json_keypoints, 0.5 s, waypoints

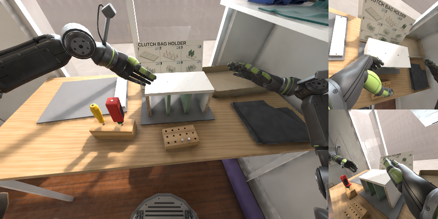R 497 -296 232, -13 89 -44, 87 31 38, 30, tips 55 104 74, 27 143 97, 4 153 102, -18 145 97, -40 123 85. L 485 41 286, -17 -86 -47, -84 -13 53, 80, tips 15 1 124, 21 -95 125, 4 -94 125, -12 -94 122, -27 -92 108. Base. Head 0 47. Camera 100 -3 527, 68 0 -73, 0 -100 0
{"right": {"points": [512.0, -402.7, 284.8, 475.1, -303.6, 222.9, 518.3, -288.2, 241.6], "thumb": [55.2, 103.7, 73.9], "index": [26.7, 143.3, 97.0], "middle": [4.3, 153.3, 102.0], "ring": [-18.1, 145.1, 97.2], "little": [-39.9, 123.1, 85.2]}, "left": {"points": [504.8, 144.8, 342.6, 443.1, 34.6, 312.0, 526.8, 47.4, 259.5], "thumb": [15.4, 0.5, 124.2], "index": [20.7, -94.6, 125.5], "middle": [3.6, -93.7, 124.9], "ring": [-12.3, -94.4, 121.6], "little": [-26.8, -92.0, 108.1]}, "base": [0.0, 0.0, 0.000], "head": [0.001, 0.823]}

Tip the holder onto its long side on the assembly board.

{"right": {"points": [512.1, -403.3, 284.6, 475.5, -304.0, 223.0, 518.2, -288.8, 241.5], "thumb": [55.3, 103.7, 73.9], "index": [26.9, 143.5, 97.4], "middle": [4.3, 153.0, 102.1]}, "left": {"points": [505.9, 144.0, 342.5, 444.0, 34.0, 311.7, 527.7, 46.7, 259.3], "thumb": [15.4, 0.8, 124.2], "index": [20.7, -94.8, 125.4], "middle": [3.6, -93.9, 124.9], "ring": [-12.3, -94.6, 121.6], "little": [-27.6, -95.6, 106.3]}, "base": [73.5, 110.7, -0.115], "head": [-0.001, 0.822]}
